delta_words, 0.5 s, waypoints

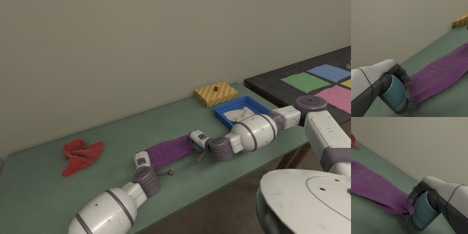R 61 734 603, -14 94 31, -40 -34 85, 35, tips 22 30 153, 30 86 155, 6 86 155. L -196 734 483, -15 94 30, 40 34 -85, 35, tips 21 -30 153, 30 -86 154, 6 -86 155. Base. Camera 773, -4 65 76, 100 5 0

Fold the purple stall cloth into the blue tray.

R right 15 up 15 near 33 tipnear 1 tipright 1 open 1t500499500i500501500m500500500 L right 15 up 16 near 33 tipnear 1 tipright 1 close 1t500500500i500500500m500500500 B500500500
